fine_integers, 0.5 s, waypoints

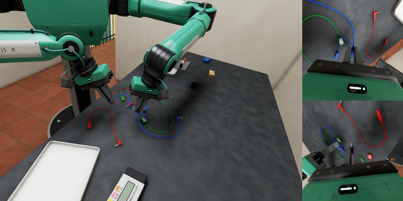R 519 64 91, 21 45 -86, -49 -71 -50, 8. L 572 153 63, -7 -26 -96, -23 -94 27, 10. Camera 972 -39 468, -67 41 -63, 43 90 13
51900,6438,9075,-25085,7538,-1023,760,57200,15255,6287,28522,-3449,-562,961

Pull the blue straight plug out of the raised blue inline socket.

56429,1501,9412,-26076,10460,-832,0,57453,14823,5035,31112,-3482,94,28
